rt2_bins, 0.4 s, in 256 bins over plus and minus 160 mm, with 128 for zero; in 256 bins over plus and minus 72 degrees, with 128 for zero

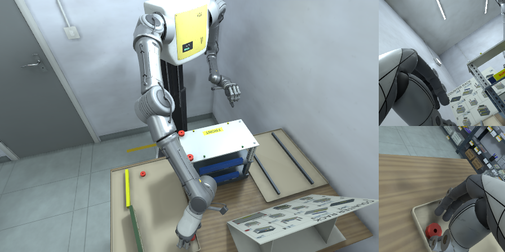R 653 -578 31, -1 0 -100, 11 -99 0, 34, tips 14 25 134, 26 75 135, 7 75 135, -11 43 71. L 370 80 163, 74 -52 -42, -34 24 -91, 19, tips 12 -8 134, 22 -42 120, 5 -43 116, -11 -41 115. Base. Camera 825 -733 871, -50 50 -71, 72 70 -2

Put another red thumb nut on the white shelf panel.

0 129 117 128 128 128 128 172 128 128 128 128 128 128 128 128 128 128 128 128 128 128 128 128 128 128 209 128 128 128 128 128 128 128 128 128 128 128 128 128 128 128
